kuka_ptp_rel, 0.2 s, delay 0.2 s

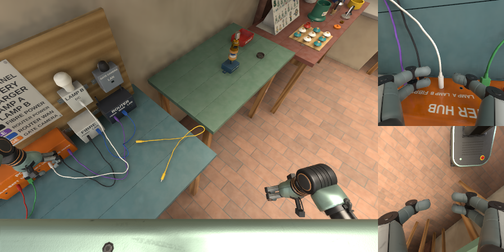R joints -31 32 119 27 -84 -75, 263 -341 79, 0 0 -100, 0 100 0, 36, tips 0 -27 130, 12 26 131, -12 26 131. L joints -2 49 64 61 -68 -72, 378 581 54, 9 -11 -99, -65 74 -14, 37, tips 0 28 130, 12 -26 130, -12 -26 131. Torso joints 910. Base. Head 0 58. Camera 121 1 817, 52 0 -85, 0 -100 0

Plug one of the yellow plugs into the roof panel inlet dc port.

R: PTP_REL {A1 0.07, A2 -0.09, A3 -0.01, A4 -0.07, A5 -0.11, A6 -0.04}
R: GRIP(36.0)
L: PTP_REL {A1 -3.91, A2 0.98, A3 11.66, A4 -4.24, A5 -4.53, A6 19.51}
L: GRIP(36.6)
